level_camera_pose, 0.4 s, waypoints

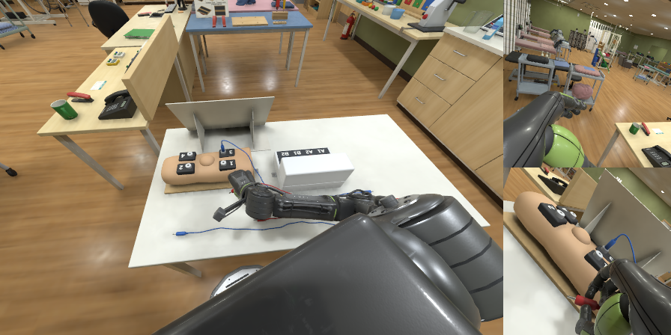R -55 560 321, -10 97 24, -42 -26 87, 1, tips 18 34 106, 18 56 108, 7 45 62, -10 43 55, -22 42 51. L -546 62 97, -22 54 81, 98 16 16, 96, tips 15 12 123, 21 -106 124, 4 -106 125, -13 -107 122, -28 -104 102. Base. Head -27 53. Camera 649, 0 80 60, 100 0 0
R486640330490597524458474587001t500500500i500500500m500500500r500500500l500500500 L363515274478554581598516516096t500500500i500500500m500500500r500500500l500500500 B500500500 E500500

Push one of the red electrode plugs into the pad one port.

R487631341520585548440472575000t502516491i504484490l501500500
